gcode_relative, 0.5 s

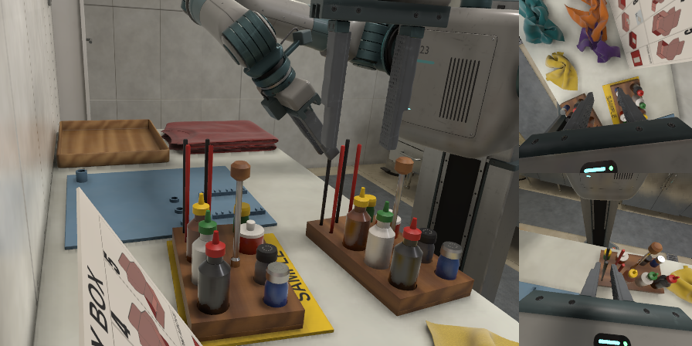R 417 -48 194, -64 16 -75, 24 97 0, 24. L 651 202 309, 1 0 -100, 86 -50 0, 57. Base. Camera 1044 499 429, -61 -72 -34, -77 63 7

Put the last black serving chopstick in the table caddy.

T1 G91 G1 X0.8 Y0.2 Z11.6
